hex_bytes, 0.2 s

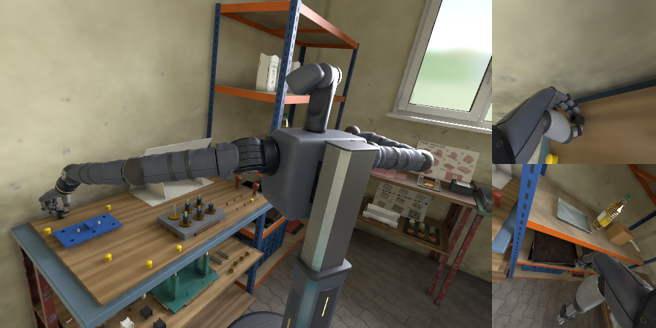R 486 403 1310, 0 100 0, -47 0 88, 96, tips 15 -12 123, 21 106 124, 4 106 125, -13 107 122, -28 104 102. L -664 598 874, 0 100 0, 97 0 -23, 19, tips 15 -30 124, 24 -65 125, 6 -63 125, -10 -40 66, -22 -39 60. Base. Camera 632, 4 33 94, 99 -12 0

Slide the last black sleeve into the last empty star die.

800800800800800800000800800800800800800800800800800800800800800800800800800800800800DBB8017FC8018008138008007FE802800800800800800800800800800
